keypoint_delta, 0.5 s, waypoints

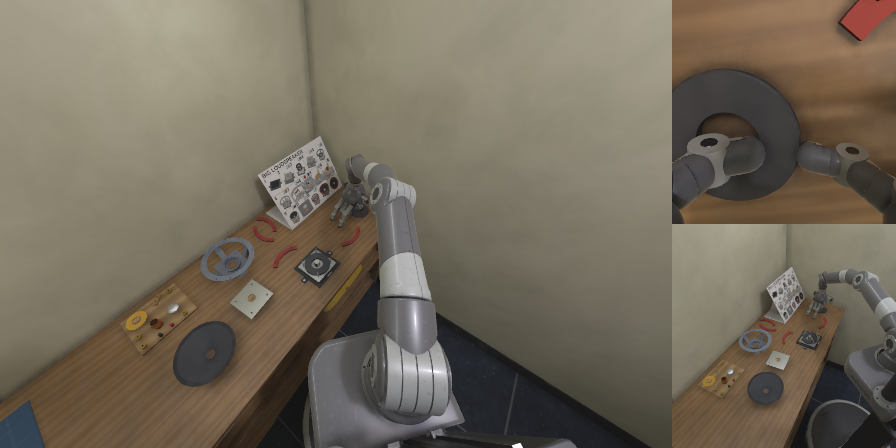R 85 845 815, 0 100 -1, -77 -1 -64, 22, tips 0 -26 160, 30 110 168, 0 19 160, -30 109 169. Base. Camera 864, 0 75 66, 100 0 0

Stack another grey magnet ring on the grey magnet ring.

R470461448486500488510499506t500515490i500495503m500481490r500496503 B500500500
